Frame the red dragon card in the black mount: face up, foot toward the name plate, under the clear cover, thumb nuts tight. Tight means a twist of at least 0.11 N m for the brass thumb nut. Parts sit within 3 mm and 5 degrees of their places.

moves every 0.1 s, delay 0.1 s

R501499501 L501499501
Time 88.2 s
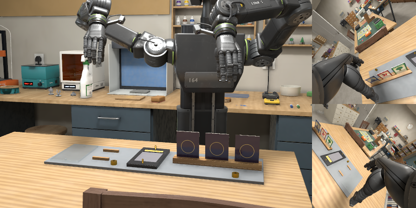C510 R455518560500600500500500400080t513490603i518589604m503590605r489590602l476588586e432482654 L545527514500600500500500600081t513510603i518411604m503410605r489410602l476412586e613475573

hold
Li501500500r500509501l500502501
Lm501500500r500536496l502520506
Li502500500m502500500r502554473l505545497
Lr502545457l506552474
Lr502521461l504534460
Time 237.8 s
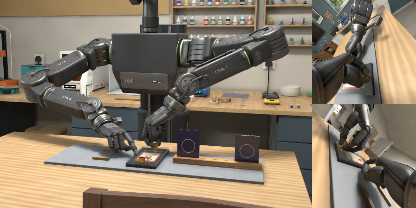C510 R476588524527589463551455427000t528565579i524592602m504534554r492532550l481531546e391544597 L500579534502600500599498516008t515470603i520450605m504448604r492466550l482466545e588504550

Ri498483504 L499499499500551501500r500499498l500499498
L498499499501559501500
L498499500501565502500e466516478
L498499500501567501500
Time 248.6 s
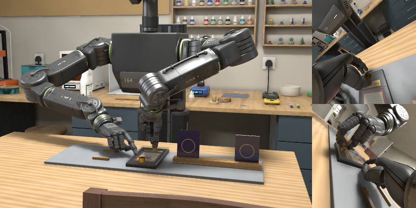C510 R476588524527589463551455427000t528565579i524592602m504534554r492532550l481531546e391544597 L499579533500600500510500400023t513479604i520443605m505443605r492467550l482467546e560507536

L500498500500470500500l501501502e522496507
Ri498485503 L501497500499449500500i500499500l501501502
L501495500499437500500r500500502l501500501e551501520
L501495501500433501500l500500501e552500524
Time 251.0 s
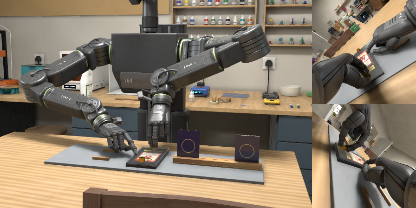C510 R476588524527589463551455427000t528565579i525593602m504534554r492532550l481531546e391544597 L499579533500600500524500597010t513473604i520451605m505450604r492466553l482467548e571505540

L502500500500566500500r500500498e552516530
L502500500500563500500t501482494i498508497m500507497r500500498l500500498e537509524
L501500500500557501500m500508497r499500498l500500498
L500500500500552502500t500484494i497509496r499500498
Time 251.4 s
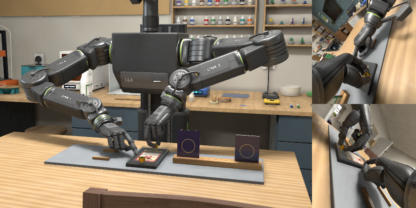C510 R476588524527589463551455427000t528565579i524592602m504534554r492532550l481531546e391544597 L499580534502600501585498553009t514471604i521450605m505449604r492467551l483467546e587508549

L500499499500548502500
L500500498500546501500m500509496r500499498l500499498
Ri498486503 L500500499500546501500
L499500499501554501500
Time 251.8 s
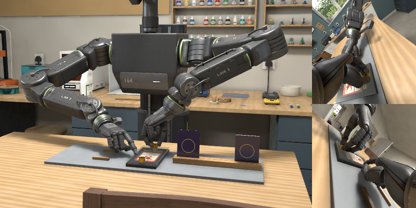C510 R476588524527589463551455427000t528565579i524593602m504534554r492532550l481531546e391544597 L499579533502600499600498496009t513471604i520450605m505448605r492466549l482466544e587504549

L499499500501561501500
Ri498484503 L499499500501566501500i498511496r500499499l500499499e461514476
L499499501501568501500
L498499501501568500500e446499476
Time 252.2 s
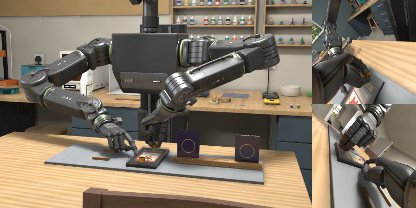C510 R476588524526589463551455427000t528565579i524592601m504534554r492532550l481531546e391544597 L500579533500600499571499429009t513471604i520450605m505448605r492465548l482465543e579511543

Ri497484504 L499499501501563500500t501489497i499507498m500507498e444487480
L499498501501542499500t500496499i500502499m500502499
Ri497483504 L499497501500521499500t501500500i500499500m500499500
Ri498483504 Lt500500499i500498500m500497500
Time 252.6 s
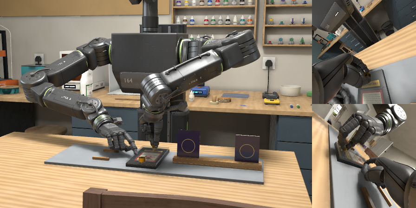C510 R476588524527589463551455427000t528565579i524592601m504534554r492532550l481531546e391544597 L499579533500600500512500401011t513472604i521450605m505449605r492465547l482465543e562508537

Lt499501499i499497500m500497500
L500499501t499502500m500497500
Ri498483505 Lt499506500i500494500m500495500r500500501l500500501
Lr500501503l500500503
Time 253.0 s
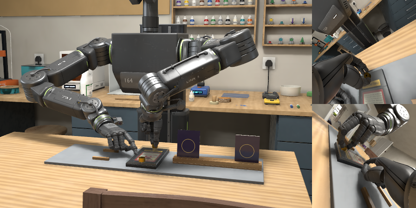C510 R476588524526589463551455427000t528565579i524592601m504534554r492532550l481531546e391544597 L499579533500600500509500400016t513474604i520447605m505445605r492465547l482465543e561507536

Ll500501503
Ri498484504 L500500500500495500500i500498500r500501506l501503504e502497501
L500498500500474500500l501502504e519496506
L501497501500453500500
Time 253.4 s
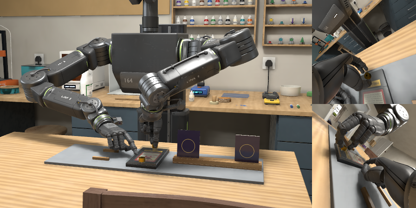C510 R476588524527589463551455427000t528565579i524592602m504534554r492532550l481531546e391544597 L499579533500600500513500401025t512479604i520442605m505442605r492466552l482467547e561507536

L501495501500438500500r500500502l500500502
Ri497484504 L501495501500433501500
L500496500500432501500l500500501
L500498500500433501500e542500525
